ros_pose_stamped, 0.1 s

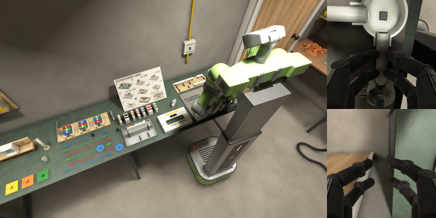R 434 -402 981, 0 0 -100, -7 100 0, 25, tips 18 -21 147, 18 20 147, -18 20 147, -18 -21 147. L 219 -120 895, 0 0 -100, -100 -8 0, 7, tips 19 12 145, 18 -11 145, -18 -11 145, -18 11 145. Base. Camera -531 752 2161, 56 -20 -80, -34 -94 -1
right_pose: {position: {x: 0.4343, y: -0.4024, z: 0.9807}, orientation: {x: 0.035, y: -0.999, z: -0.001, w: 0.001}}
right_gripper: {position: 0.0251}
right_thumb: {thumb_x: 0.0184, thumb_y: -0.0207, thumb_z: 0.1468}
right_index: {index_x: 0.0184, index_y: 0.0205, index_z: 0.1465}
right_middle: {middle_x: -0.0184, middle_y: 0.0204, middle_z: 0.1468}
right_ring: {ring_x: -0.0184, ring_y: -0.0206, ring_z: 0.1465}
left_pose: {position: {x: 0.2187, y: -0.1196, z: 0.8953}, orientation: {x: -0.733, y: 0.680, z: 0.001, w: 0.001}}
left_gripper: {position: 0.0073}
left_thumb: {thumb_x: 0.0186, thumb_y: 0.0123, thumb_z: 0.1454}
left_index: {index_x: 0.0184, index_y: -0.0109, index_z: 0.1451}
left_middle: {middle_x: -0.0184, middle_y: -0.0112, middle_z: 0.1454}
left_ring: {ring_x: -0.0184, ring_y: 0.0113, ring_z: 0.1454}
base: {forward: 0.0000, left: 0.0000, turn_left: 0.000}

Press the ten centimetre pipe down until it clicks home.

right_pose: {position: {x: 0.4343, y: -0.4024, z: 0.9806}, orientation: {x: 0.035, y: -0.999, z: -0.001, w: 0.001}}
right_gripper: {position: 0.0253}
right_thumb: {thumb_x: 0.0184, thumb_y: -0.0208, thumb_z: 0.1468}
right_index: {index_x: 0.0184, index_y: 0.0198, index_z: 0.1465}
right_middle: {middle_x: -0.0184, middle_y: 0.0201, middle_z: 0.1467}
right_ring: {ring_x: -0.0184, ring_y: -0.0198, ring_z: 0.1464}
left_pose: {position: {x: 0.2184, y: -0.1196, z: 0.9004}, orientation: {x: -0.733, y: 0.680, z: 0.000, w: 0.001}}
left_gripper: {position: 0.0109}
left_thumb: {thumb_x: 0.0186, thumb_y: 0.0153, thumb_z: 0.1459}
left_index: {index_x: 0.0184, index_y: -0.0149, index_z: 0.1456}
left_middle: {middle_x: -0.0184, middle_y: -0.0147, middle_z: 0.1459}
left_ring: {ring_x: -0.0184, ring_y: 0.0148, ring_z: 0.1459}
